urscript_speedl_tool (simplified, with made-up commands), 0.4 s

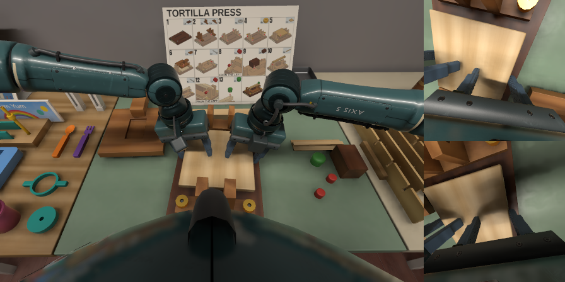R 78 435 306, -21 98 2, 97 21 -7, 64. L -44 434 316, 22 98 -1, -97 22 6, 64. Base. Head 0 51. Camera 500, 0 78 63, 100 0 0

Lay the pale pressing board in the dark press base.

right: speedl(in_tool([0.000, 0.008, 0.031, 0.00, 0.00, 0.00]), a=5)
right: rq_move(116)
left: speedl(in_tool([0.000, 0.007, 0.032, 0.00, 0.00, 0.00]), a=5)
left: rq_move(116)
set_base([0.000, 0.000, 0.000])
set_head([0.00, 0.00])
